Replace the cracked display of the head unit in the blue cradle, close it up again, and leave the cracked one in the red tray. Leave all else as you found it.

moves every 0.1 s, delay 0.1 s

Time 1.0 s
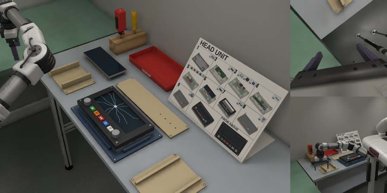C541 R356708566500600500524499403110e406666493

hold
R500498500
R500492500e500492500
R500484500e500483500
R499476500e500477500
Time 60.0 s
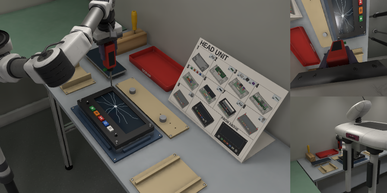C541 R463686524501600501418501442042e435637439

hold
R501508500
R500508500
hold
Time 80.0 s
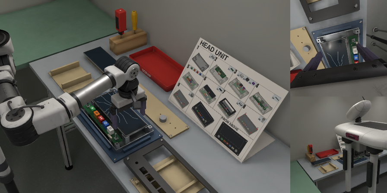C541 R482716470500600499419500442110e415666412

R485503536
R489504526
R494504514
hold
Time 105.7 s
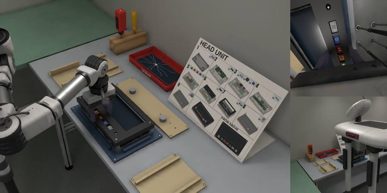C541 R457724478499600499418499442061e404672406

R500503500
R500503500
R500504500
R500504500
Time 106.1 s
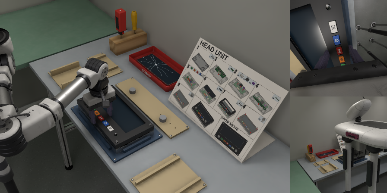C541 R457726478500600499418499442061e404672406

hold
hold
hold
R500500500
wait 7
R500500500500500500517
hold
hold
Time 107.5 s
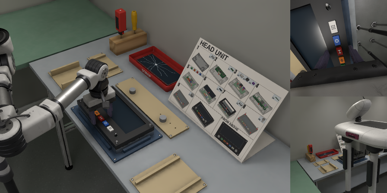C541 R457727478500600500418500442061e403673406

hold
hold
hold
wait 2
R500493500
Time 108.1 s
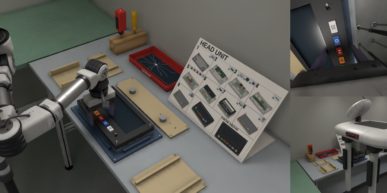C541 R457727478500600500418500442078e403673406

R500484501500499500488
R500470508500494500500
R501462517500487500500
R502463531500482500500
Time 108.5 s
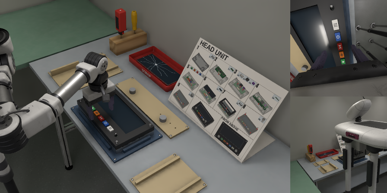C541 R457716481500600499424500435078e407667408

R503471542500480501500
R504479550500480501500
R504483553500481500500
R503485555501482500500
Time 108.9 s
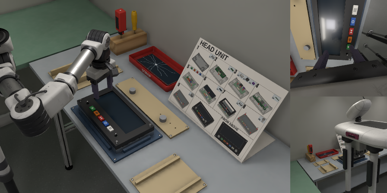C541 R459706497499600499442499418066e420661415

R504485555501483500500
R504486555501483500500
R504486554500482500500
R504486554500482500500
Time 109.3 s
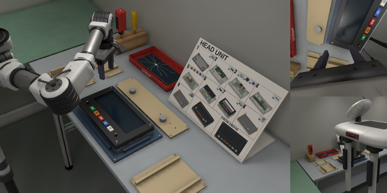C541 R461700520500600500464499407066e437657432

R503486554501483500500
R503485554501483500500e520477548
R504485554501482499500e516475550
R504485554500482499500
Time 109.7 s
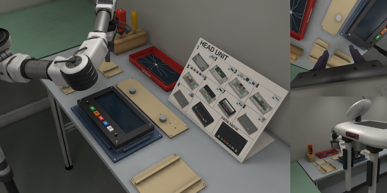C541 R463694542499600499489499401066e449651452

R504486554500483500500
R504486554501483500500
R504485554501482499500
R504485554501482499500
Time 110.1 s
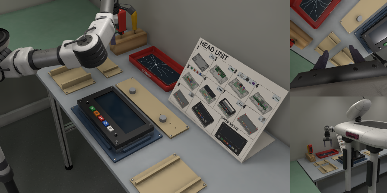C541 R465687568499600500518500402066e455645480

R504485555501483500500
R504486555501483500500
R504486554500482499500
R504488554500482499500
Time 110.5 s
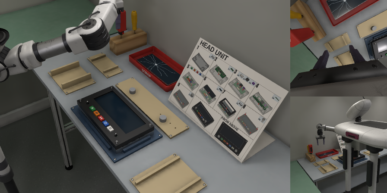C541 R467681590499600500542500409066e454643504

R504490555501483499500
R505494554501488499500
R505497552501494499500
R504500543
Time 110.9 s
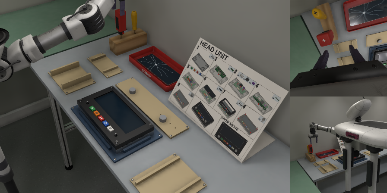C541 R468678610499600500557500418066e449643523

R503502532
R503502517
R502502506
hold
